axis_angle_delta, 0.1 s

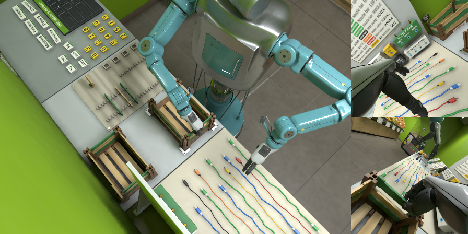R 429 101 135, 3 6 -100, 16 98 7, 1, tips 15 38 124, 24 54 125, 6 54 125. L 407 389 219, 0 0 -100, -100 0 0, 96, tips 15 12 123, 21 -106 124, 4 -106 125. Base. Camera 868 335 1476, -30 -24 -92, -64 77 0

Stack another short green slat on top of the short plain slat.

right position: 0.1 0.0 -0.4; rotation: 0.18 0.98 0.07 1.3; gripper: 0.0; thumb: 0.2 1.4 -0.5; index: -0.2 -0.7 -0.3; middle: -0.1 -0.7 -0.4
left position: 0.0 0.0 0.0
